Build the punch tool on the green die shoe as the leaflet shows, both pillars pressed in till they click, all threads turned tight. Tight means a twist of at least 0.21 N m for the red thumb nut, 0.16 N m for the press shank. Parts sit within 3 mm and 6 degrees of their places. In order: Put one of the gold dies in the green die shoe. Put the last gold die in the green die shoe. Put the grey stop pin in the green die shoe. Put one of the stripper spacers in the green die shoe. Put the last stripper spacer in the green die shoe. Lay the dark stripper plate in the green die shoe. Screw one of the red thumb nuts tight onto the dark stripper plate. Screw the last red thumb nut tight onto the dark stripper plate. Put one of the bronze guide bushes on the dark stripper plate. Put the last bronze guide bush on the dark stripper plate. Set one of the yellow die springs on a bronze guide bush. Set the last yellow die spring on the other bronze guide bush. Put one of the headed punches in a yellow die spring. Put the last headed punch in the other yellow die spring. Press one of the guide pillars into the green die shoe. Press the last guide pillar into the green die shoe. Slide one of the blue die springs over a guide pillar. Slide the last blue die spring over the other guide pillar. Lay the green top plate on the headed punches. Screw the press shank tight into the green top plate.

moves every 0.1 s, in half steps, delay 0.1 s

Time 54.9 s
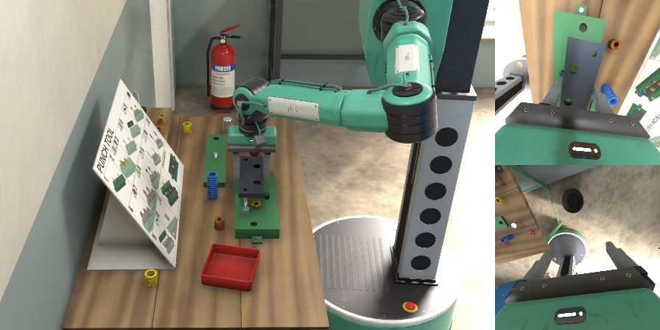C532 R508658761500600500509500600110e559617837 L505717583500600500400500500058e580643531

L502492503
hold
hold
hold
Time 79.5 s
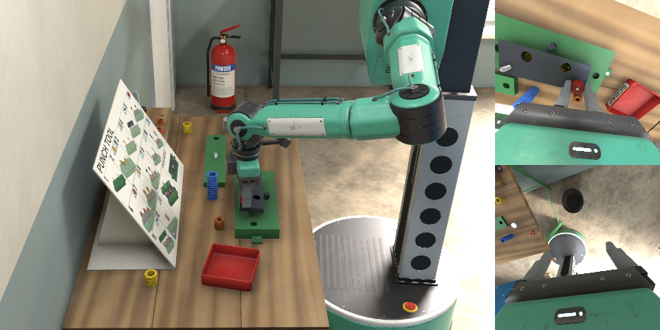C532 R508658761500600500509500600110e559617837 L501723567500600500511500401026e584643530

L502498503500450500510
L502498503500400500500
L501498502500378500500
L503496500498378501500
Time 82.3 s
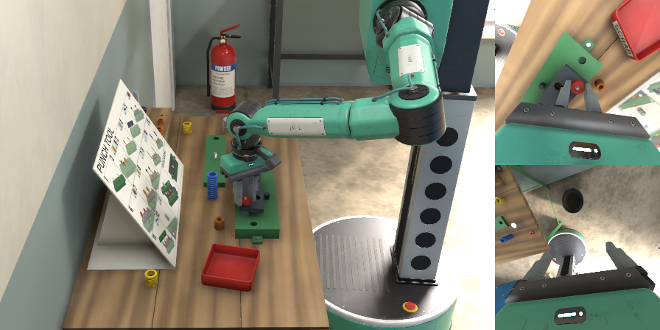C532 R508658761500600500509500600110e559617837 L501723567500600500409500459027e584644530

L503498500500622500500
L503498500500622500500
L503498500500622500500
L501498502500622500500
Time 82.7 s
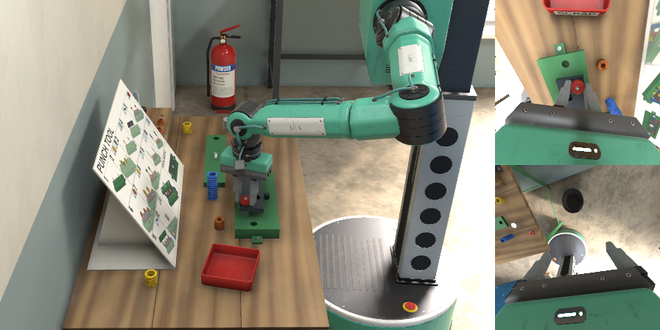C532 R508658761500600500509500600110e559617837 L502723567500600500411500545027e584644530

L501498502500622500500
L501498502500622500500
L501498502500622500500
L501498502500622500500
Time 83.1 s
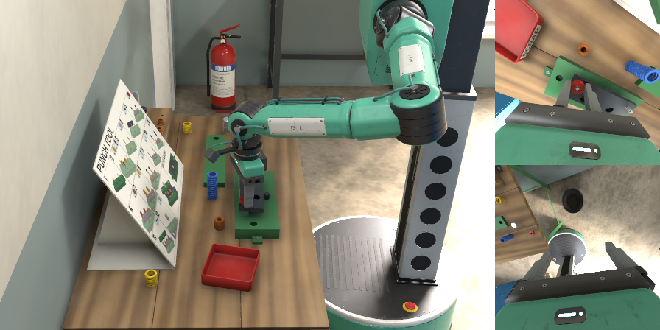C532 R508658761500600500509500600110e559617837 L502723567500600500480500598027e584644530

L501498502500622500500
L501498502500622500500
L501498502500622500500
L501498502500622500500
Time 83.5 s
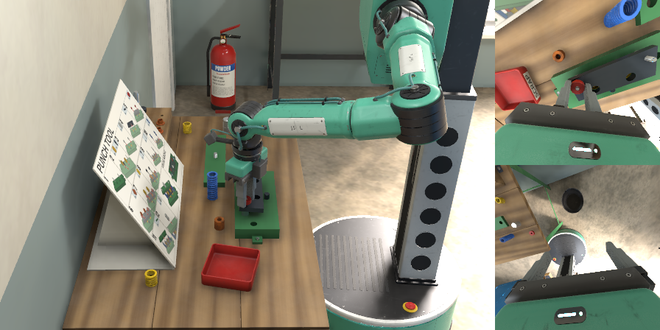C532 R508658761500600500509500600110e559617837 L502723567500600500564500577027e585643530

L502498503500622500500
L502498503500624500500
L502498503500622500500
L502498503500622500500
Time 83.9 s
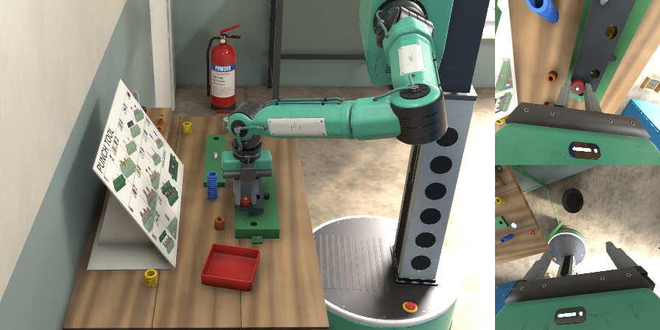C532 R508658761500600500509500600110e559617837 L501723566500600500600500498027e585643530

L502498503498622501500
L502498503498622501500
L502498503500622500500
L502498503499614498500
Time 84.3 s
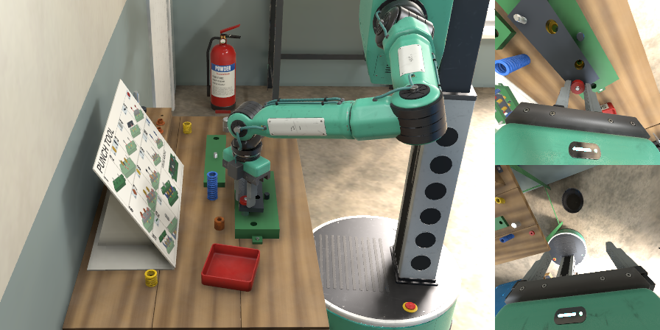C532 R508658761500600500509500600110e559617837 L501723567499600500561501421027e584643530

L504498502499574498500
L504498502500528500500
hold
hold
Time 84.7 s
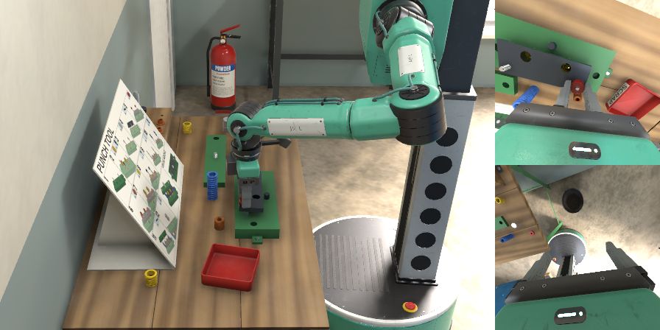C532 R508658761500600500509500600110e559617837 L501724567500600500511500401027e584644530

L504498502500450500510
L504498502500400500500
L502498503500378500500
L501498502500376500500
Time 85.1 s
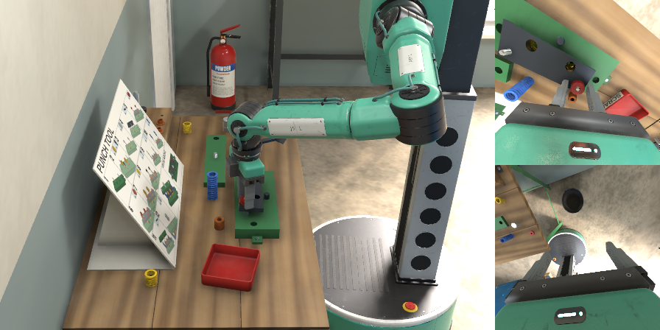C532 R508658761500600500509500600110e559617837 L502724567500600500544500410037e584644530

L503498500500380500500
L503498500500380500500
L503498500500378500500
L501498502500378500500
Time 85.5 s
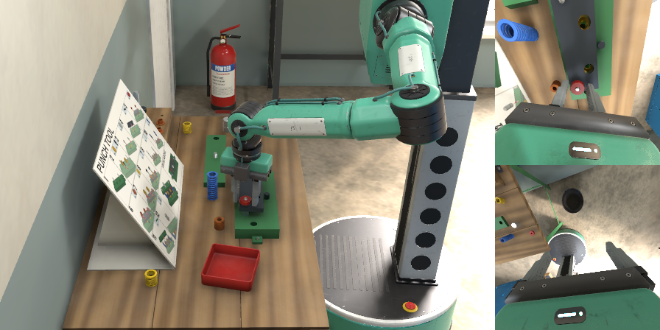C532 R508658761500600500509500600110e559617837 L502724567500600500598500479037e585644530

L501498502498378501500
L503498500500378500500
L503498500500378500500
L503496500500378500500
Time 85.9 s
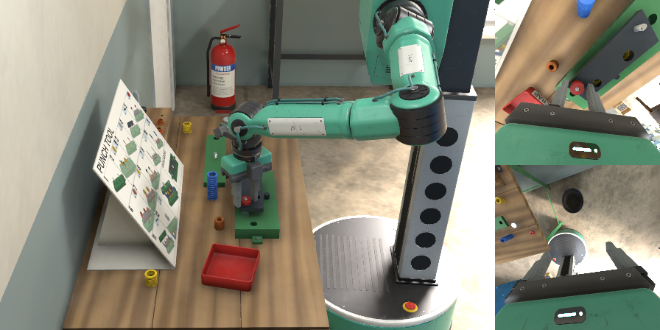C532 R508658761500600500509500600110e559617837 L502724567500600500578501563037e584644530

L501498502500378500500
L501498502501378502500
L501498502500378503500
L503496500498378501500
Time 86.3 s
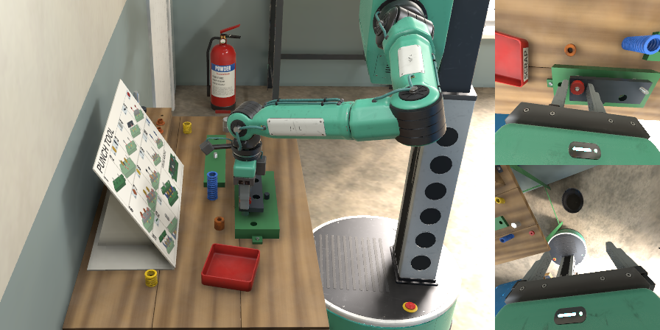C532 R508658761500600500509500600110e559617837 L501724567500600500500500600037e584644530

L503498500500378500500
L503498500500378500500
L501498502501378502500
L501498502501378502500
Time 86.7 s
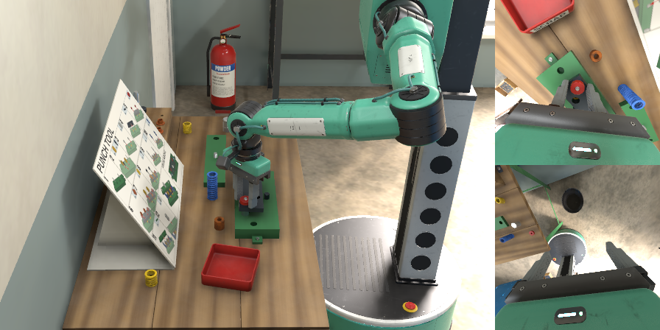C532 R508658761500600500509500600110e559617837 L502724567500600499422501562037e584644530

L503498500500378500500
L504498502500378500500
L502498503500378500500
L501498502501394502463
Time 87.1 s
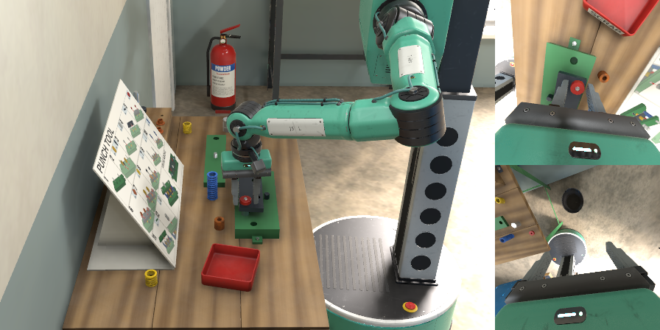C532 R508658761500600500509500600110e559617837 L502724567501600500402500478037e584644530

L501498502500478500500
L503496500498568501500
L503496500500612500500
L503496500500620500500
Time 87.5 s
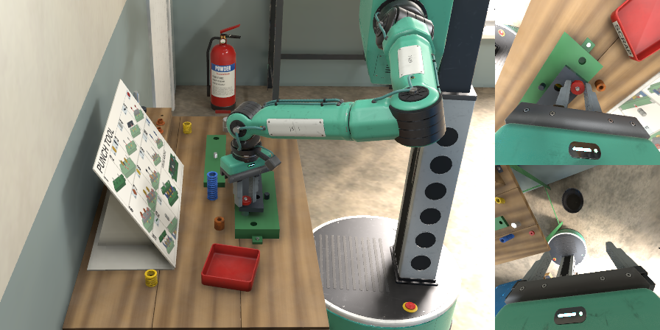C532 R508658761500600500509500600110e559617837 L502724567500600500408500460027e584644530

L503496500500624500500
L501496502500622500500
L501496502500622500500
L501496502500622500500
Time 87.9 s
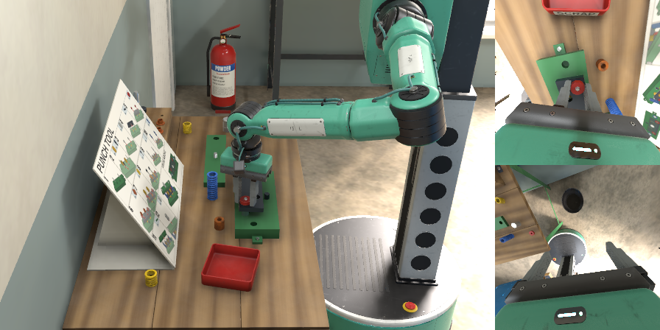C532 R508658761500600500509500600110e559617837 L502724567500600500407500536027e584644530

L501496502500620500500
L501496502500620500500
L501496502500622500500
L501496502500622500500
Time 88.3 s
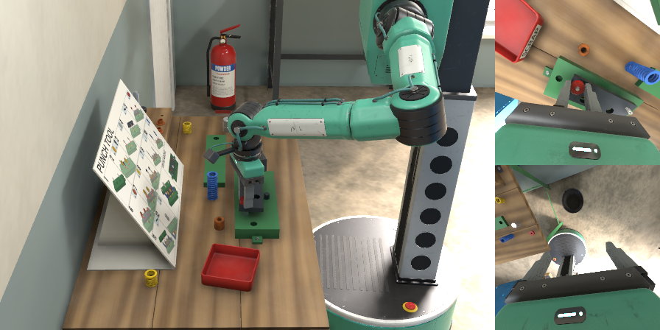C532 R508658761500600500509500600110e559617837 L502724567500600500480500598027e584644530

L501496502500622500500
L501496502498620501500
L501496502498622501500
L501496502498622501500
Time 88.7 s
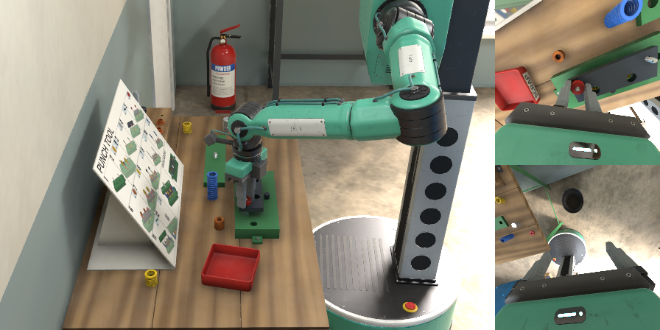C532 R508658761500600500509500600110e559617837 L502724567499600500563500577027e585644530

L501496502498620501500
L502496503498622501500
L502496503498622501500
L502496503498622501500
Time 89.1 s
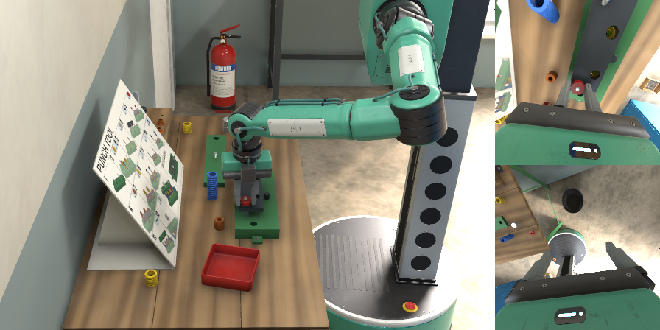C532 R508658761500600500509500600110e559617837 L502724567500600500600500500027e585644530

L502496503500620500500
L502496503500622500500
L502496503500624500500
L502496503500616500500
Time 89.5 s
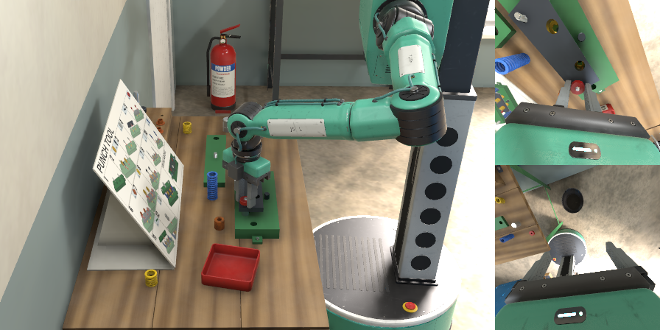C532 R508658761500600500509500600110e559617837 L502724567500600500563500422027e584644530

L501498502500574500500
L501498502500530500500
hold
hold
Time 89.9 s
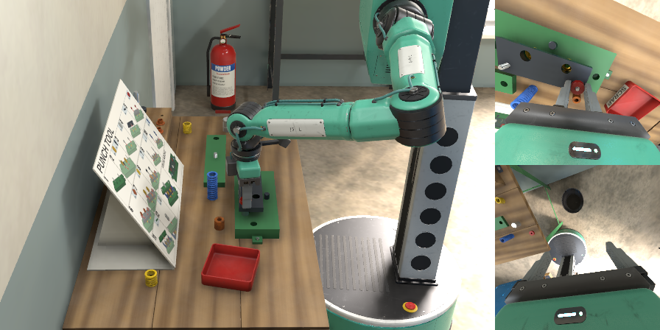C532 R508658761500600500509500600110e559617837 L502724567500600500515500401027e584644530

L502498503500504500511
hold
hold
hold
